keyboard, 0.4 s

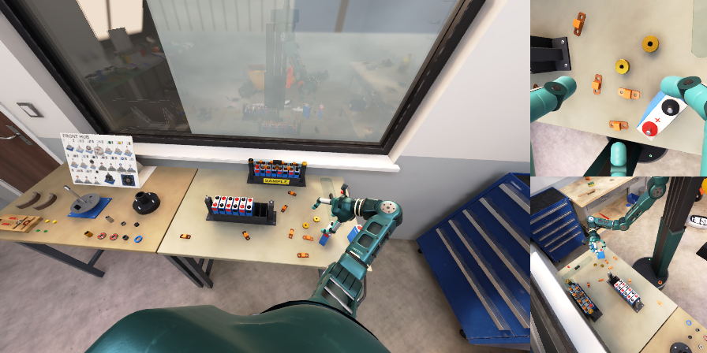R 246 644 390, -35 90 24, 69 42 -59, 94, tips 0 -56 153, 48 28 153, -48 28 152. Base. Head 34 46. Camera 1651, 0 72 70, 100 0 0

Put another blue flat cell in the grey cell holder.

> d16 r1 s10 i4 e1 j2
